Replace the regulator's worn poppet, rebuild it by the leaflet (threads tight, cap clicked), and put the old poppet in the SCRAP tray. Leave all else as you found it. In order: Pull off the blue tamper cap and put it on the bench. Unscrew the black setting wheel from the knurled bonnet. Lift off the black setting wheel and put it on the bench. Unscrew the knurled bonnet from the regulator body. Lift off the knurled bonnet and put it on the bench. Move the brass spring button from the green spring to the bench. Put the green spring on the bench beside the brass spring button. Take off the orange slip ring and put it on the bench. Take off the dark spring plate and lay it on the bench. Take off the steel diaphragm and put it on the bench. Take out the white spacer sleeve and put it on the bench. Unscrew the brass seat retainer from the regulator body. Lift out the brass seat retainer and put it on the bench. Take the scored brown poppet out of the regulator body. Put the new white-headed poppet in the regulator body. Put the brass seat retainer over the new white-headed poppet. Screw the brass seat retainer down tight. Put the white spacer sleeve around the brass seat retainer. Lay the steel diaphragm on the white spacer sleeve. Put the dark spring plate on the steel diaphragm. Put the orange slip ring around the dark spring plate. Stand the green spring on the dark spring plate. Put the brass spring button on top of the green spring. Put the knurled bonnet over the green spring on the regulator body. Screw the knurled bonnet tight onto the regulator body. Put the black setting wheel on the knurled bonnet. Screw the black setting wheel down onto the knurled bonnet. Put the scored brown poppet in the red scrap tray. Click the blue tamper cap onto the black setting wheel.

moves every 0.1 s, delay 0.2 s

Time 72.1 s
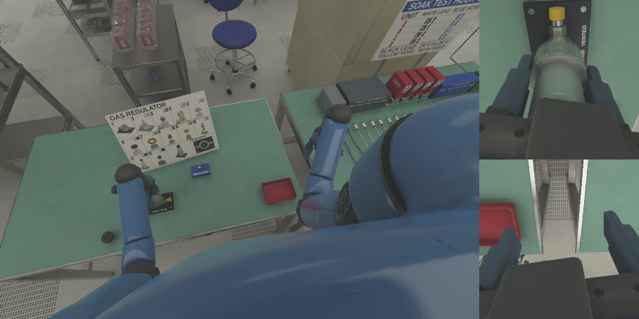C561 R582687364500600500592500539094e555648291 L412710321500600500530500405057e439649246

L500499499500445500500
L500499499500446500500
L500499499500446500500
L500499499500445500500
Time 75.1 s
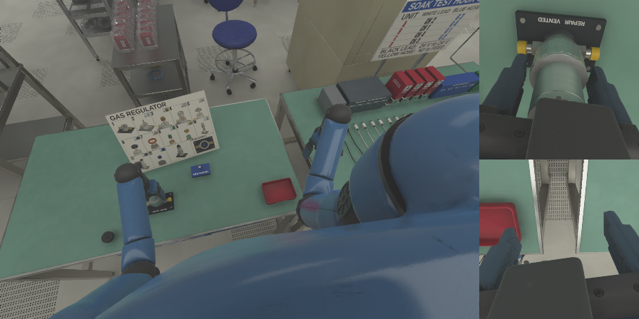C561 R582687364500600500592500539094e555648291 L412710321500600500401500487068e440649246

L500500499500545500500
L500499500500553500500
L500500500500554500500
L500500500500555500500
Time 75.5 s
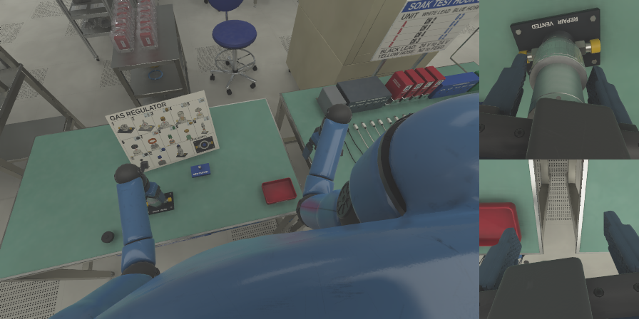C561 R582687364500600500592500539094e556648291 L412710321500600500406500533068e440649246

L500500500500554500500
L500500500500554500500
L500500500499555500500
L500499499499554500500
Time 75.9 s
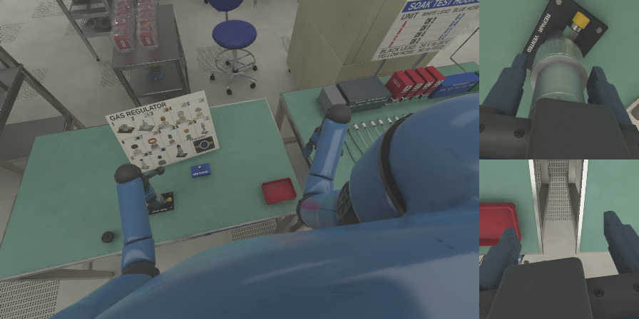C561 R582687364500600500592500539094e555648291 L412710321500600500461499592068e440649246

L500499500500554500500
L500500500500555500500
L500500500500555500500
L500500500500554500500
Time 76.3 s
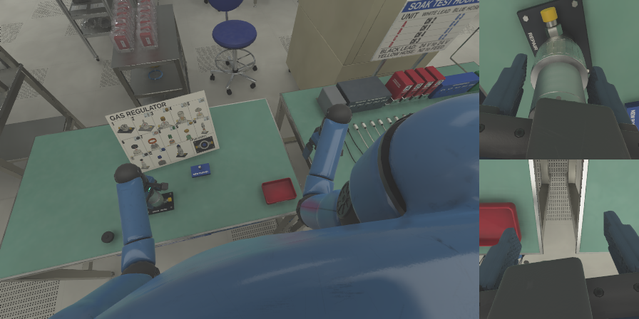C561 R582687364500600500592500539094e555648291 L412710321500600500542500591068e440649246

L500500499500554500500
L500500499500554500500
L500500500500554500500
L500499500500555500500
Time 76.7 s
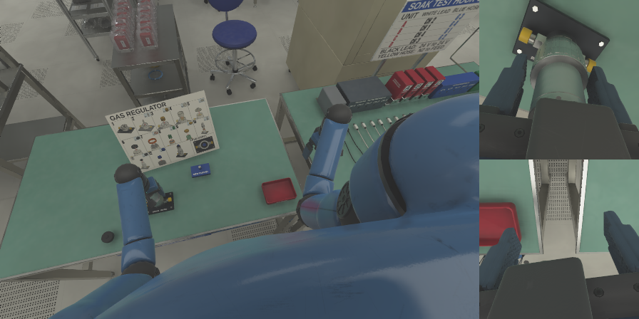C561 R582687364500600500592500539094e555648291 L412710321500600500596500530068e440649246

L500499500500554500500
L500500500500554500500
L500500500500555500500
L500500500500555501500
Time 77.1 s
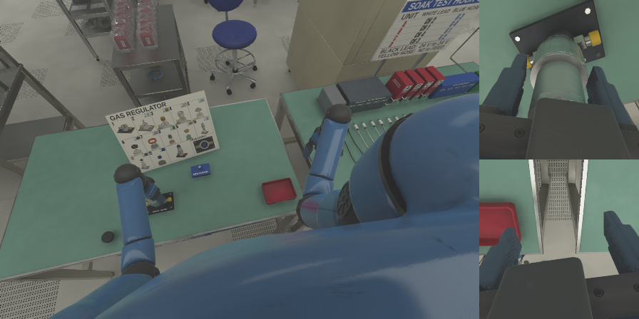C561 R582687364500600500592500539094e555648291 L412710321500600500586500449068e440649246

L500500500500554501500
L500500500500554500500
L500500500500554500500
L500500499500554500500
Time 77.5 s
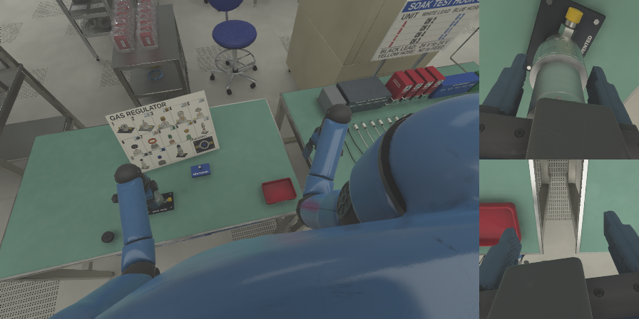C561 R582687364500600500592500539094e555648291 L412710321500600500520500402068e440649246

L500500499500555500500
L500499500500555500500
L500499500500549500500
L500500500500529500500
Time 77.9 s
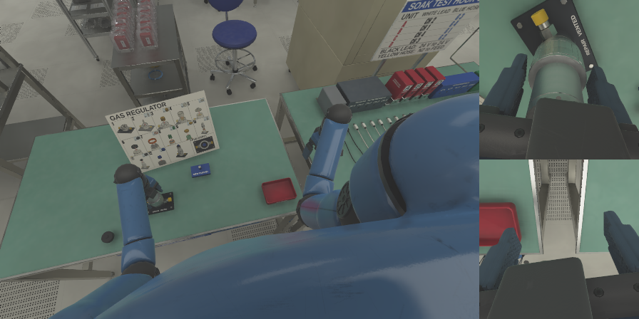C561 R582687364500600500592500539094e556648291 L412710321500600500433500426068e440649246

hold
hold
L500499500500500500460
L500499500500500500460
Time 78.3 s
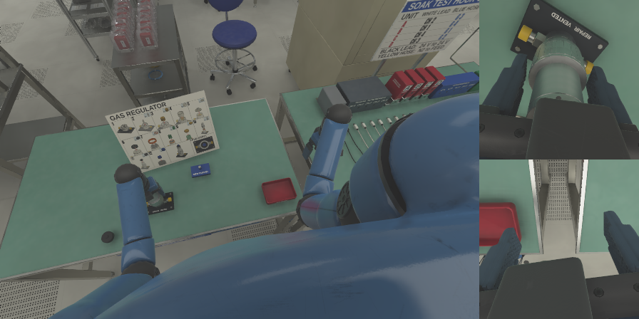C561 R582687364500600500592500539094e555648291 L412710321500600500416500446068e440649246

L500500500500500500460
hold
L500500500500500500460
L500500499500500500490
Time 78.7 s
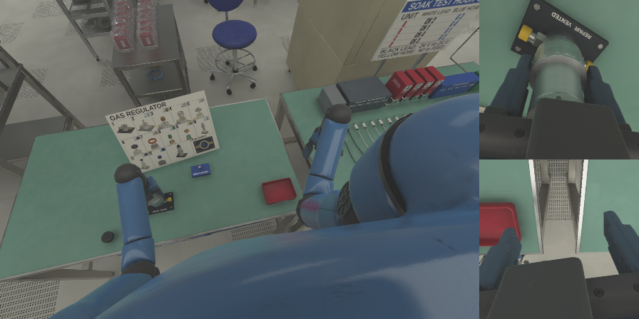C561 R582687364500600500592500539094e555648291 L412710321500600500416500446058e439649246

L500500499500494500490
L500499499500475500490
L500499499500456500500
L500499499500447500500
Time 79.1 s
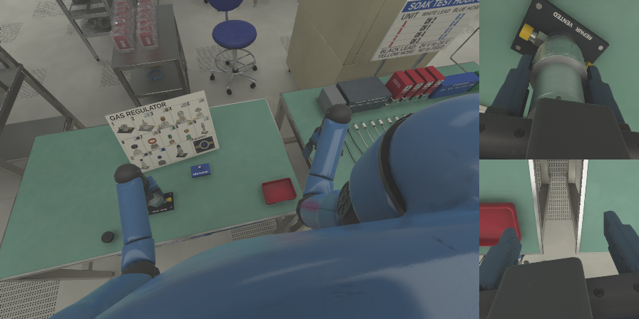C561 R582687364500600500592500539094e556648291 L412710321500600500426500433057e440649246

L500499499500446500500
L500499499500447500500
L500499499500447500500
L500498499500446500500
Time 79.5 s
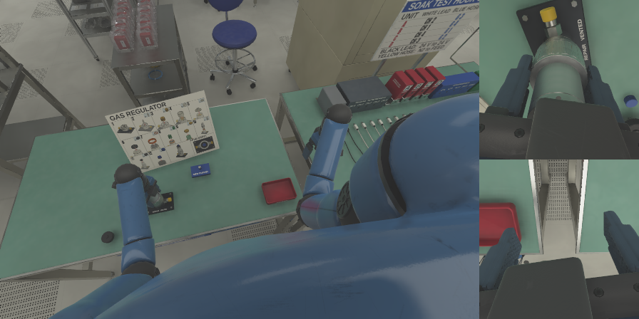C561 R582687364500600500592500539094e556648291 L412710321500600500498500400057e440649246

L500498499500446500500
L500498499500446500500
L500498499500446500500
L500498499500446500500
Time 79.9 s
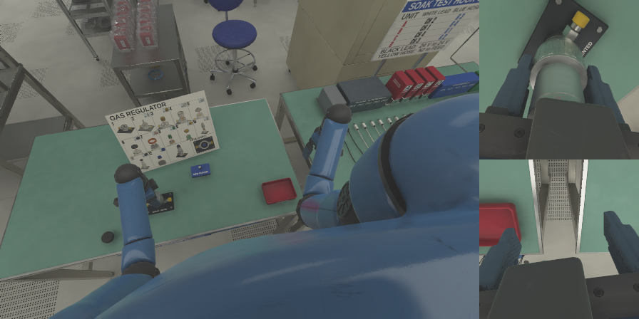C561 R582687364500600500592500539094e556648291 L412710321500600500572500431057e440649246

L500498499500446500500
L500497499500447500500
L500497499500447500500
L500497499500446500500
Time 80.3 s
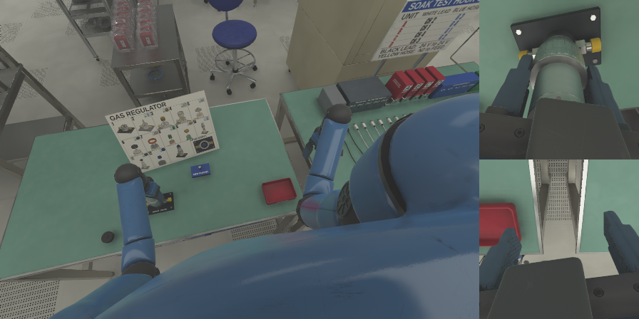C561 R582687364500600500592500539094e556648291 L412710321500600500600500505057e440649246

L500497499500446500500
L500497499500446500500
L500497500500451500500
L500498500500471500500
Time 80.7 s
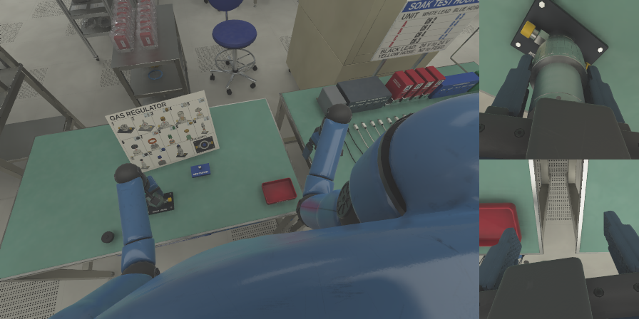C561 R582687364500600500592500539094e556648291 L412709321500600500564500577057e440649246

L500499500
hold
hold
L500491500500503500500
